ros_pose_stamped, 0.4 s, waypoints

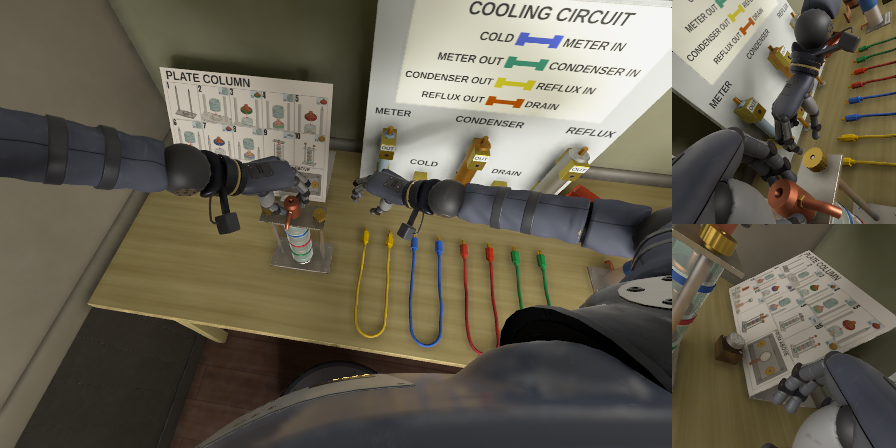R 509 -204 122, 27 20 -94, 75 56 34, 35, tips 15 22 125, 24 72 125, 7 72 125, -10 40 66, -21 39 59. L 472 -23 241, 5 -18 -98, -24 95 -19, 25, tips 15 -27 124, 24 -67 125, 6 -67 125, -10 -43 56, -22 -42 51. Base. Head -15 60. Camera 115 -18 753, 49 -13 -86, -27 -96 0
right_pose: {position: {x: 0.5093, y: -0.2037, z: 0.1224}, orientation: {x: 0.442, y: 0.880, z: 0.155, w: 0.078}}
right_gripper: {position: 0.0353}
right_thumb: {thumb_x: 0.0151, thumb_y: 0.0215, thumb_z: 0.1247}
right_index: {index_x: 0.0241, index_y: 0.0718, index_z: 0.1254}
right_middle: {middle_x: 0.0067, middle_y: 0.0718, middle_z: 0.1249}
right_ring: {ring_x: -0.0102, ring_y: 0.0404, ring_z: 0.0655}
right_little: {little_x: -0.0215, little_y: 0.0395, little_z: 0.0592}
left_pose: {position: {x: 0.4719, y: -0.0227, z: 0.2407}, orientation: {x: -0.124, y: 0.988, z: -0.093, w: 0.013}}
left_gripper: {position: 0.0252}
left_thumb: {thumb_x: 0.0151, thumb_y: -0.0267, thumb_z: 0.1241}
left_index: {index_x: 0.0238, index_y: -0.0668, index_z: 0.1247}
left_middle: {middle_x: 0.0063, middle_y: -0.0671, middle_z: 0.1249}
left_ring: {ring_x: -0.0100, ring_y: -0.0430, ring_z: 0.0556}
left_little: {little_x: -0.0220, little_y: -0.0418, little_z: 0.0511}
base: {forward: 0.0000, left: 0.0000, turn_left: 0.000}
head: {pan: -0.268, tilt: 1.040}

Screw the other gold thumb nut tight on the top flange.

right_pose: {position: {x: 0.5088, y: -0.2036, z: 0.1228}, orientation: {x: 0.442, y: 0.880, z: 0.154, w: 0.078}}
right_thumb: {thumb_x: 0.0153, thumb_y: 0.0215, thumb_z: 0.1248}
right_index: {index_x: 0.0241, index_y: 0.0719, index_z: 0.1250}
right_ring: {ring_x: -0.0103, ring_y: 0.0405, ring_z: 0.0649}
right_little: {little_x: -0.0217, little_y: 0.0396, little_z: 0.0584}
left_pose: {position: {x: 0.4721, y: -0.0228, z: 0.2325}, orientation: {x: -0.123, y: 0.988, z: -0.093, w: 0.013}}
left_gripper: {position: 0.0106}
left_thumb: {thumb_x: 0.0150, thumb_y: -0.0403, thumb_z: 0.1206}
left_index: {index_x: 0.0228, index_y: -0.0614, index_z: 0.1239}
left_middle: {middle_x: 0.0064, middle_y: -0.0611, middle_z: 0.1229}
left_ring: {ring_x: -0.0101, ring_y: -0.0427, ring_z: 0.0555}
left_little: {little_x: -0.0214, little_y: -0.0414, little_z: 0.0511}
base: {forward: 0.0001, left: 0.0000, turn_left: 0.000}
head: {pan: -0.270, tilt: 1.038}
